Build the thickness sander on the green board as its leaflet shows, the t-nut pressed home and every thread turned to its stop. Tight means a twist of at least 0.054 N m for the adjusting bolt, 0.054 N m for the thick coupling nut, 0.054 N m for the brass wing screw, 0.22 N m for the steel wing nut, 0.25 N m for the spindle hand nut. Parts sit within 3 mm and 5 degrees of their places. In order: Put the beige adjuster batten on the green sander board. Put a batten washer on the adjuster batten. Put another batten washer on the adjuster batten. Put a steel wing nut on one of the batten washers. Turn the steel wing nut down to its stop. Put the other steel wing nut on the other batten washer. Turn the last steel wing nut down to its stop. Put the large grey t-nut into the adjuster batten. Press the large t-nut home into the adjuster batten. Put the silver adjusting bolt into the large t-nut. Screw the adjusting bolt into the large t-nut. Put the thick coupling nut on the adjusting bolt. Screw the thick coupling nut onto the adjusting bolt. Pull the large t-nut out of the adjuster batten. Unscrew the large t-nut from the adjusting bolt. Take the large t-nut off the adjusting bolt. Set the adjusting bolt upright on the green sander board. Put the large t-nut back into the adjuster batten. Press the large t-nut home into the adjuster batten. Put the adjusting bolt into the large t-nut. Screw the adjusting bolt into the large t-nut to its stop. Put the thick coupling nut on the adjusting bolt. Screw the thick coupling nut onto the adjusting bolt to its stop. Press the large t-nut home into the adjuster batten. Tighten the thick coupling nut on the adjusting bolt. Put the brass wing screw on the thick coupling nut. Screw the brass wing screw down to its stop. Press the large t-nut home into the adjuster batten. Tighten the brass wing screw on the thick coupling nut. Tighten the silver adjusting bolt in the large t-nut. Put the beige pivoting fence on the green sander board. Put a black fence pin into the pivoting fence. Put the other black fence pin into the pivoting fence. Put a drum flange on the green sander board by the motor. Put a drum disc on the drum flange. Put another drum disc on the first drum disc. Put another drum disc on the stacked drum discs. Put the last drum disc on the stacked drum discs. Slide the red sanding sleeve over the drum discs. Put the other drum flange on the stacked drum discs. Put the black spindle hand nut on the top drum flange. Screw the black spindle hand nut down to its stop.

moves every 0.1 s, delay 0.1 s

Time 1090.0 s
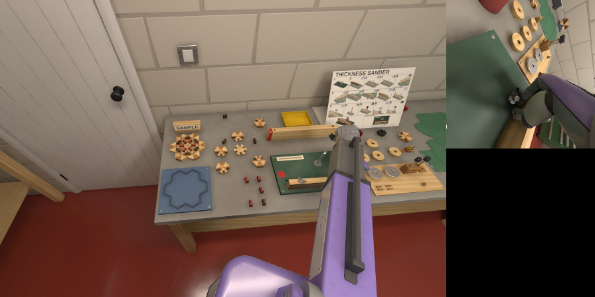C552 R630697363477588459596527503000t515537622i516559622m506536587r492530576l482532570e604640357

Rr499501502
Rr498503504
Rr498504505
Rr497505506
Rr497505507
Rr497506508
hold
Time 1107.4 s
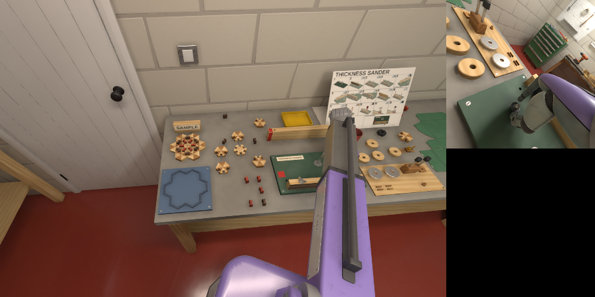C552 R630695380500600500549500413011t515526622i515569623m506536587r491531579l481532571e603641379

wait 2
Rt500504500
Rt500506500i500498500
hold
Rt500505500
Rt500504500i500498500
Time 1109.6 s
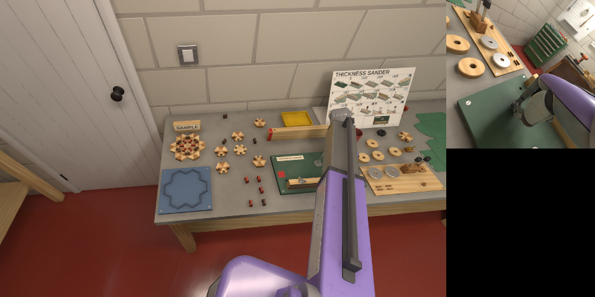C552 R630696380500600500549500413000t516541621i516563622m506535583r492530572l483531563e604642380

Rm500498496r500499496l501500496
Rm501499496r500499496
Rm501499496r500499496
Rm501499496r500500496l500500498
Rt501512495m500499496
Rm500499496r500500497
Rm500499496r500500497
Rm500499496
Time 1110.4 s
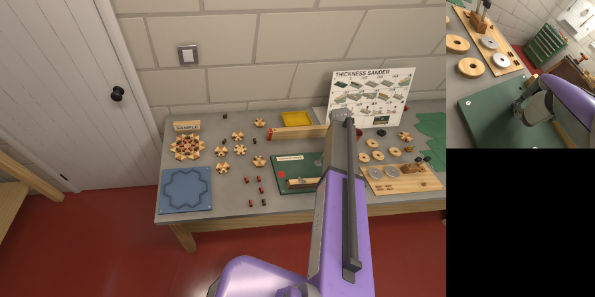C552 R630696380500600500549500413000t516541621i516563622m507534577r492528565l484530556e604642380

Rm500499496
Rm500499496
Rm500499496
hold
R500500499
R500501499
hold
hold
R500501499
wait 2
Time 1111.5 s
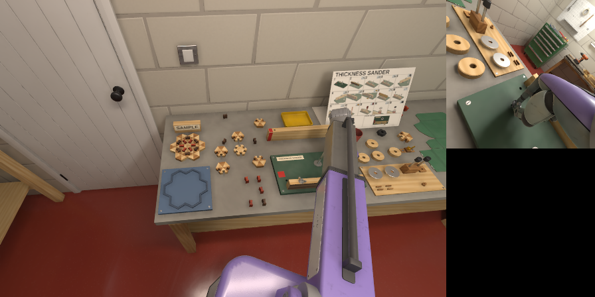C552 R630696380500600500549500413000t515541621i516563622m507532570r492528564l483530556e604642380

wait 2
R500501499500487500500
R500501499500473500500
R499501498500462500500
R499501498500456500500
R499501497500453500500
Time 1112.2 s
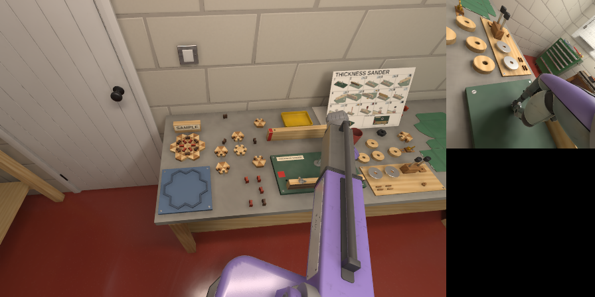C552 R630696380500600500573500432000t516542621i516563622m507532570r492528564l483530556e598642374

R499501497501452500500
R500501497501452500500
R500501497501452500500
R500501497501453500500t500511496i502487497
R501501497501452500500
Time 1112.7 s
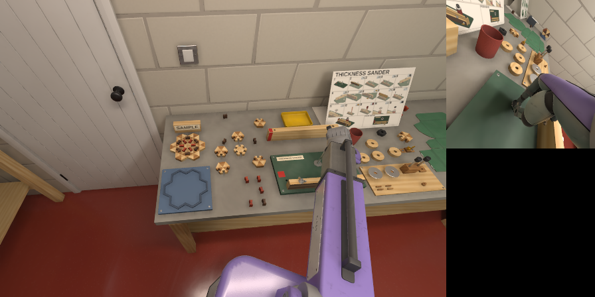C552 R630696379500600499600501506000t516542621i516564622m507532570r492528564l483530556e593641352

R501501497501453500500
R502501497501452500500
R502501498501453500500
R503501498501452500500
R503501498501453501500
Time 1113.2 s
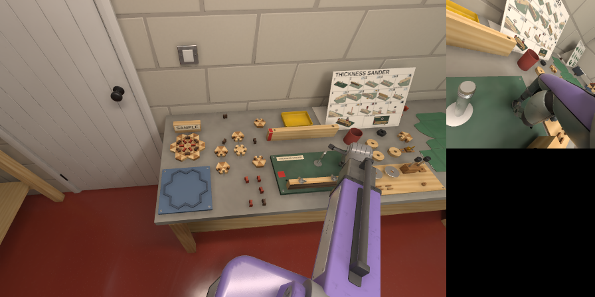C552 R630696379500600499563501577000t515542621i515564622m507532570r492528564l483530556e602640334

R503501499501452501500
R502501500501452501500
R502501500501452501500
R502502500500453501500
R503502500500452501500
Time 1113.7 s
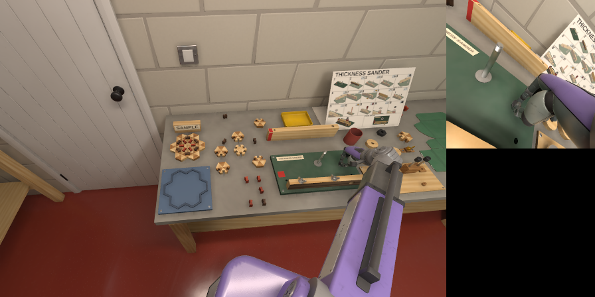C552 R631696378501600500487500599000t515542621i516564622m507532570r492528564l483530556e622641333

R502501501500452501500
R502501501500452501500
R502501501500452501500
R502501501499452501500
R501501501499452501500
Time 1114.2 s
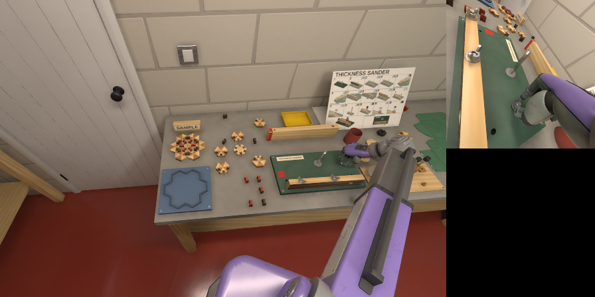C552 R632696379501600500419500558000t515542621i516564622m507532570r492528564l483530556e639641347

R501501501499453501500t501510496
R500501501500458501500
R500501501499465500500
R500501501499478500500
hold
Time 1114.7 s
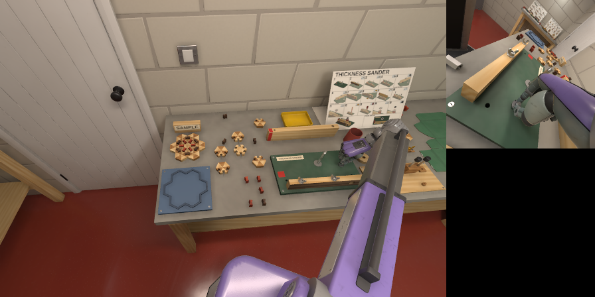C552 R632696379500600501401500488000t515542621i516564622m507532570r492528564l483530556e643642367

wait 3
Rt500505498i501493499r500500499
R500500499t499500500i500501500r500500499
R500499499t500499500r499500500
Rt500499500i500501500r499500500
Rt500499500i500501500r500500499
Rt500499500i500501500r500500499
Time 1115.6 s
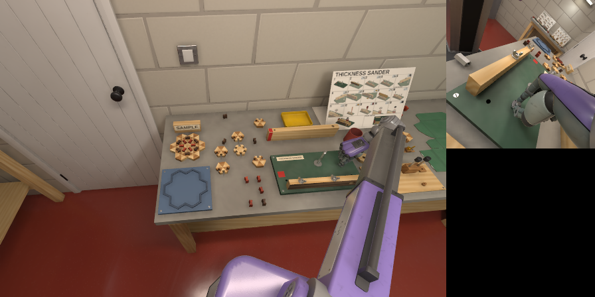C552 R632695379500600500402500480000t515540621i515565623m507532570r492528565l483530556e643642369

Rt500494500i500505500m500500501r501500500l500500501
Rt500487500i500508500m500500503r500501506l499500505
Rt500488501i500510500m500502511l500499507
Ri500506500m500502508r499500506l500501509
Ri499500500m500501505r499501504l500501506
R499498499500510500500m499501506r499501503l500501504
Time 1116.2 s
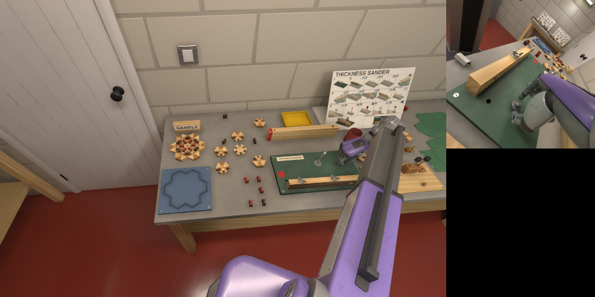C552 R632696379500600500402500480011t515528622i516575623m507533579r492529571l483530563e643642369

R498497497500527500500i500496500r500501503
R498497496501543500500i500497500r500501503l500501502
R499497496501552500500i500497500m500501503l500501502
R499498497501557500500i500497500m500501502r500501502l500501504
R499499497501559500500m500502502l500501502
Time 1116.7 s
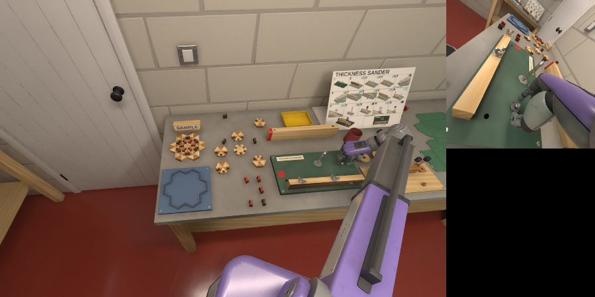C552 R631695379500600499405500530011t515527622i515571623m506534585r492530577l482531567e643641356

R499499498501559500500l500501502
R499499498501559499500l500501502
R499499498500559499500
R499499498501559499500l500500501
R498498499501558499500
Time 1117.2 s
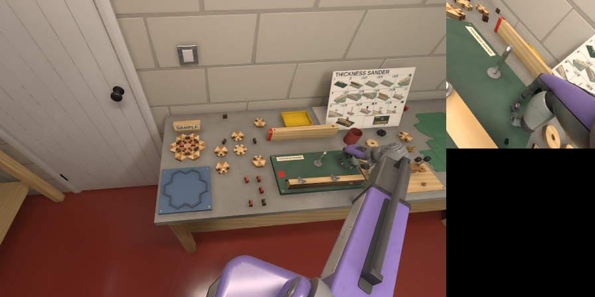C552 R631695378499600498475501597011t515527622i515569623m506536587r492531578l482532570e626640334

R498498499501554498500
R498498500500552498500
R499499500500551498500
R499499501500551498500
R499499501500553498500
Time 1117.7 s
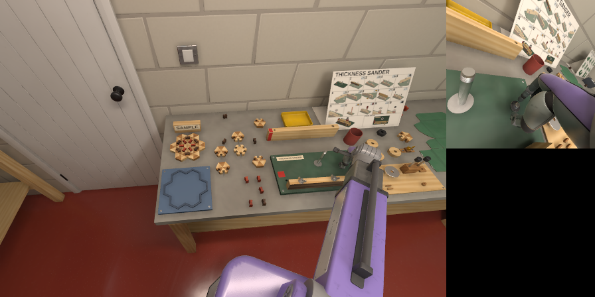C552 R630695378498600499564502577011t515527622i515569623m506536587r492531578l482532570e603639334

R499498501500556498500
R500498501500559498500
R501499501499559499500
R501500501499559499500
R501500501498559500500
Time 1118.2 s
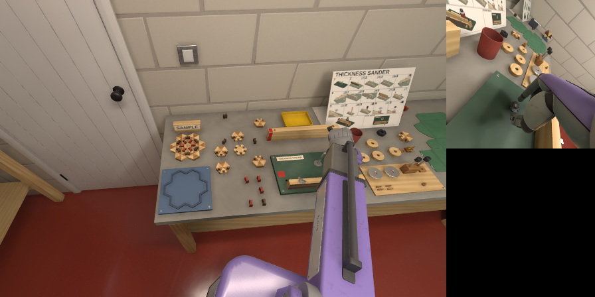C552 R630695379499600501600501492011t515527622i515569623m506536587r492531578l482532570e593640354

R500500501498559500500
R501500501498558500500
R501499501499550500500
R501499500499540500500
R501499499499525501500
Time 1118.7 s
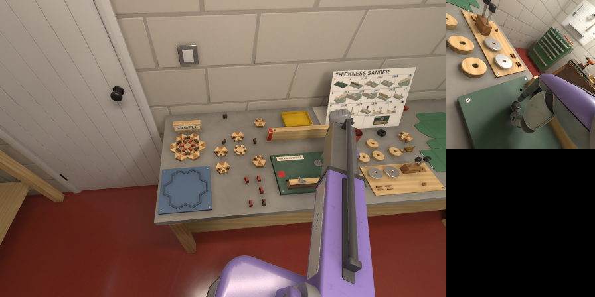C552 R630695379500600501549501413011t515527622i515569623m506536587r492531578l482532570e603641378

hold
hold
hold
Rt500503500i500498500
Rt500505500i500497500
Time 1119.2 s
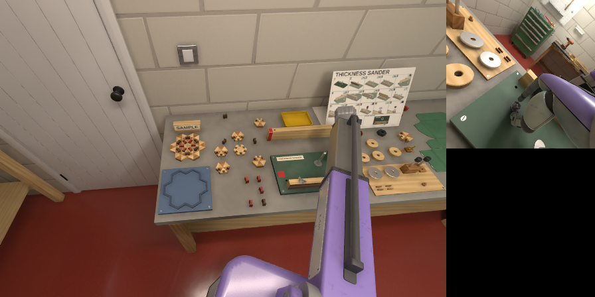C552 R630695379500600500529500404011t515527622i515569623m506536587r492531578l482532570e609641382

Rt500505500i500496500
Rt500505500i501495500
Rt500505500i501495499
Rt500505500i501495499
Rt500504500i500498500
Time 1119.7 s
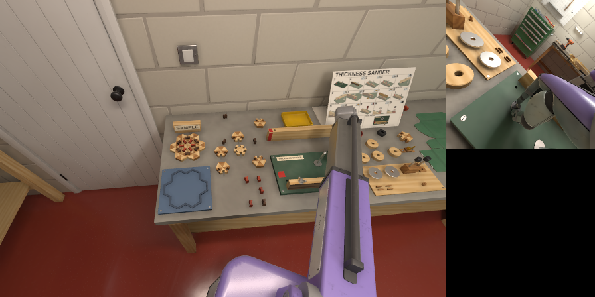C552 R630695379500600500529500404000t515534622i516562622m506536587r492531578l482532570e609641382

Rt500504500i499503501
Rt500505500i499507501
Rt500505500
Rt500505499
Rt500503498i500496499
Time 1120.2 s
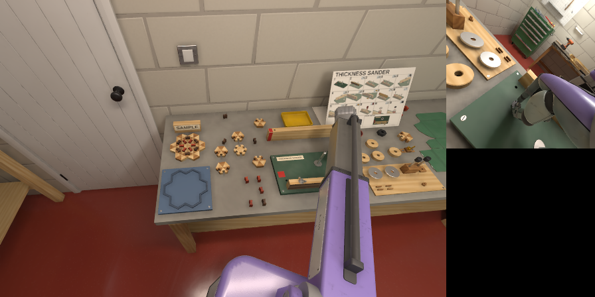C552 R630695379500600500529500404000t515539623i515568623m506537587r492531578l482532570e609641382

Rt500508496i501489498m500499498r500499497l501500499
Rt501513494i502484497m500498496r500499496l501499496
Rt501514494i502485497m500498496r500499496l502499496
Rm500498496r500499496l502499496
Rt502516494m501498496r500499496l501499496
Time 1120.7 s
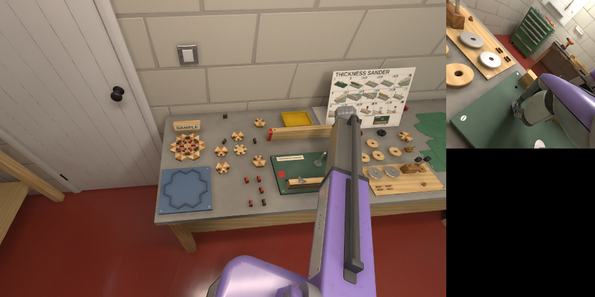C552 R630695379500600500529500404000t516540622i516562622m506536584r492530575l483531566e609641382

Rm501498496r500499496l501499496
Rt502516493i502488497m500498496r500499496l501499496
Rm500498496r500499496l501500496
Rt501515493m500498496r500499496
Rm500499496r500499496
R500500499m500499496r500499496l500500498
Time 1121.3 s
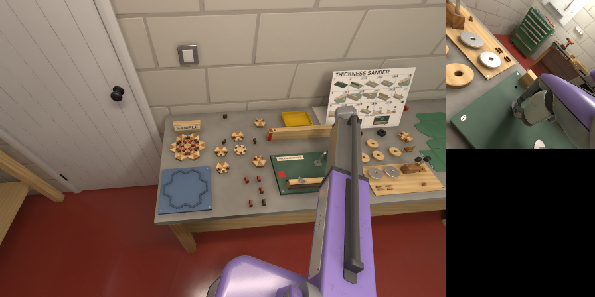C552 R630695379500600500529500404000t516540622i516562622m506534581r492528569l484530559e609641382

R500501499
Rm501499496r500500497l500501499
R500501499
Rt502515494m501499496r500501498
Rm500499496
hold
Rm500499496r499501498
hold
R500501499500494500500
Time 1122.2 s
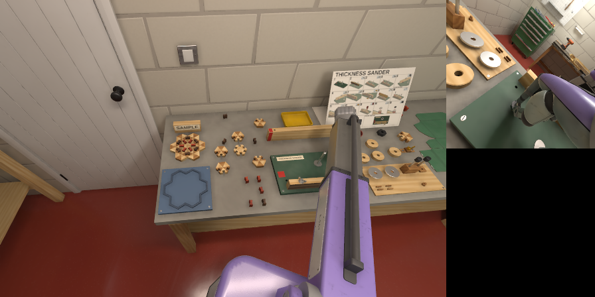C552 R630696379500600500529500404000t516541622i516562622m507532572r492529565l483531556e609641382

R500501499500480500500
R499501498500465500500
R499501498500454500500
R499501497500448500500
R499501497500445500500
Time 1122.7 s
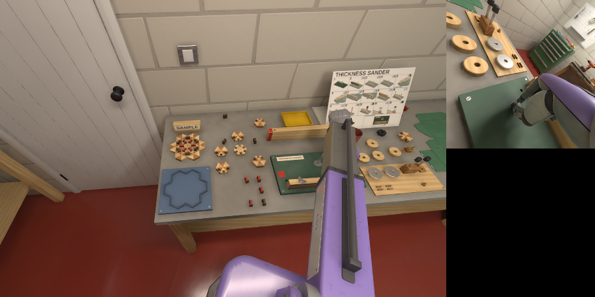C552 R630696379499600500565500424000t516541621i516562622m507532571r492529565l483531556e600641375

R500501497501445499500
R500501497501445499500
R500501497501445500500
R501502498501445500500
R501501498501446500500
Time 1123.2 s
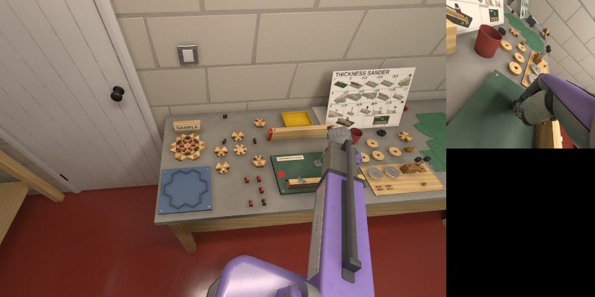C552 R630695379499600499600501508000t516541621i516563622m507532571r492529565l483531556e593640351

R501501498501446500500
R502501498501447500500
R503501498502448500500
R503501498502448500500
R503502499501447501500
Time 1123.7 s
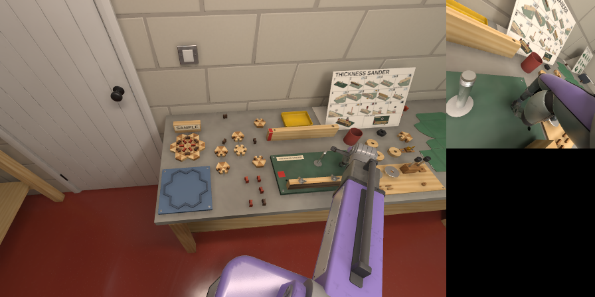C552 R630695378500600499554501584000t516542621i516563622m507532571r492529565l483531556e605640333

R503502500501446501500
R502501500501444501500
R502501500501444501500
R502501500500445501500
R502501501500446501500
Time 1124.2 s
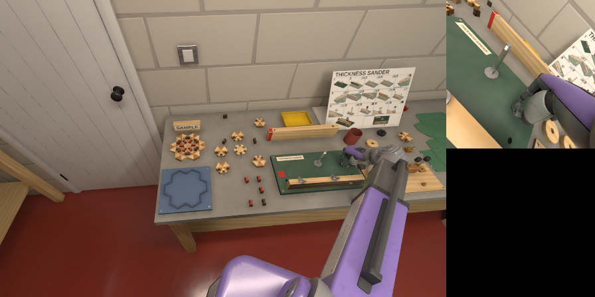C552 R631695378501600500465501594000t517542621i516563622m507532571r492529565l483531556e627640335

R502501501500445501500
R502501501500445501500
R501501501499445501500
R501501501499447501500
R500501501499453501500
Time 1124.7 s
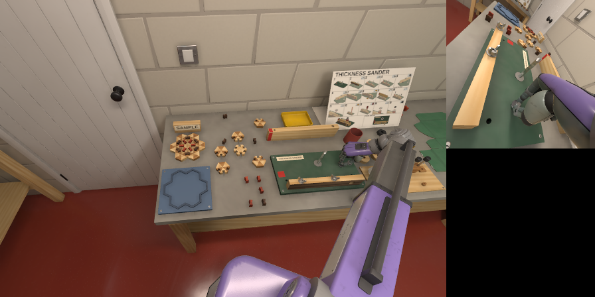C552 R632695379501600501404500527000t517542621i516563622m507532571r492529565l483531556e643641355

R500501501499463501500
R500501501499478500500
R500501500
hold
hold
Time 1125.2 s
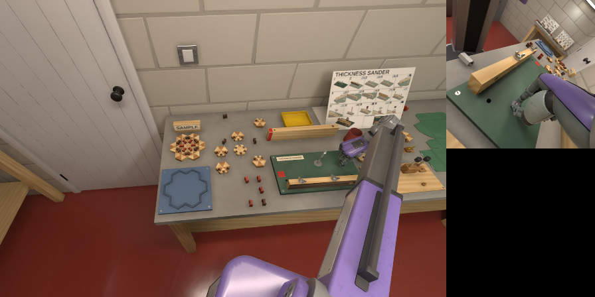C552 R632695379500600500403500475000t517542621i516563622m507532571r492529565l483531556e643641370

hold
R500500499t500509496i501491498m500500499r500500499
Rt500502499i500498499m500500499l500500501
R500499500t500499500i500501500m500500501r499500500l499500500
R500498500m500500501r499500500l501500500
Rt500499500r500500499l501500500
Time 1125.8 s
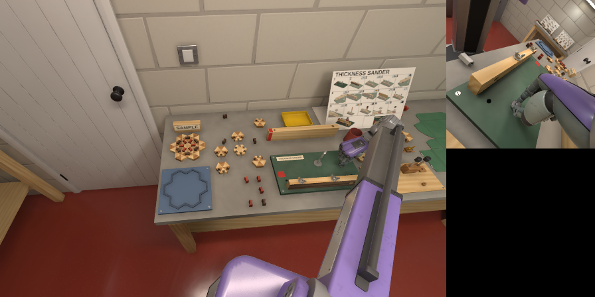C552 R631695379500600500403500475000t517541621i515565622m507532571r492529565l483531556e642641370

Rt500499500i500501500r501500500l501500500
Rt500496500i499503501m500500499
Rt499489500i499507501m500501503r500500503l500501504
Rt499488500m500502506r499501507l499500506
Ri500502500m500501506r499501505l499500510
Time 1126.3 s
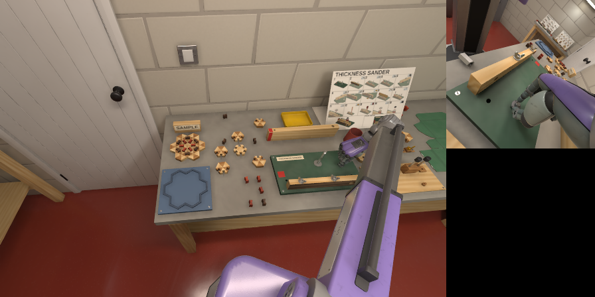C552 R631695379500600500403500475000t516536622i515569623m507532572r492529566l483531557e642641370

Rt499496500i500499500m499502510l500499508
R500499498500510500500i500497500r500501503l500501507
R499498496500527500500m499503505r500501503l500501506
R498497495500544500500m500501503r500501503
R499497496500553500500m500501503r500501503
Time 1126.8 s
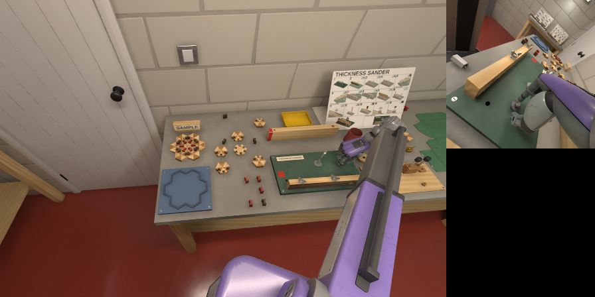C552 R631695379500600500400500490010t515527622i515569623m506535583r492531574l482531568e643641366

R499498497501558500500m500500502
R499499497501560500500m500500502l501501501
R499499497501560500500r500500501
R499499497501559499500
R499499498501559499500
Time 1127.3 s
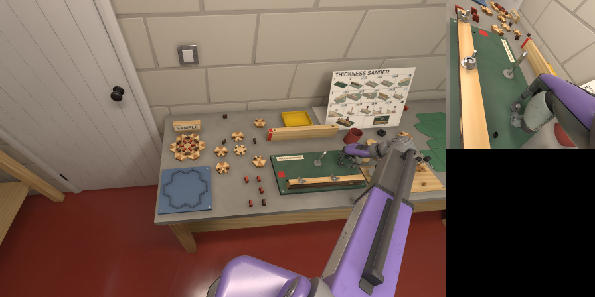C552 R631694378499600499436501577010t515527622i515569623m506536587r492532578l482532571e635640341

R498499498501559499500
R499499499501558499500
R498499499501555498500
R498499500500553498500
R498499500500551498500
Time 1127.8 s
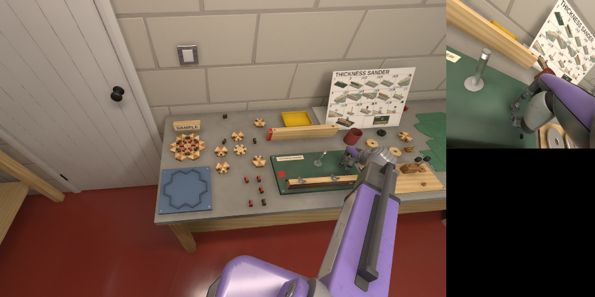C552 R631695377499600499530501595010t515527622i515569623m506536587r492532578l482532571e612639331

R499498501500551498500
R499499501500555498500
R500499501500558498500
R500499501499559498500
R500498501499560499500
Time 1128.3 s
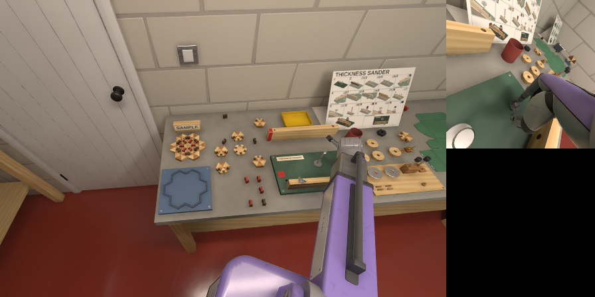C552 R630695378498600500594501533010t515527622i515569623m506536587r492532578l482532571e595639343

R500499501499560499500
R501500501499560499500
R501500501498560500500
R501500501498558500500
R501500501498550500500
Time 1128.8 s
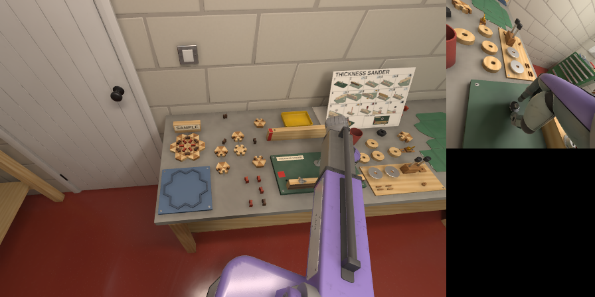C552 R630695378500600501577501436010t515527622i515569623m506536587r492532578l482532571e597640370

R501500500499541500500
R501499499499525501500
hold
hold
hold
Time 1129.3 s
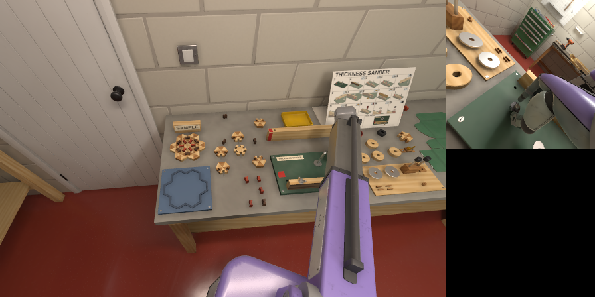C552 R630695379500600500529500404010t515527622i515569623m506536587r492532578l482532571e608641381

Rt500502500i501495499
Rt500504500i501494499
hold
Rt500504500i500501500
Rt500503500
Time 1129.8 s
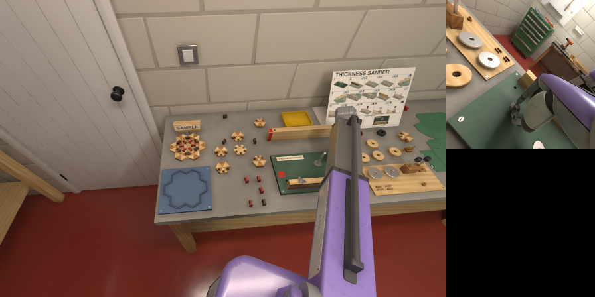C552 R630695379500600500529500404004t515530622i516563622m506536587r492532578l482532571e608641382

Rt500503500
Rt500504500i499506501
Rt500504500
Rt500504500
Rt500503500
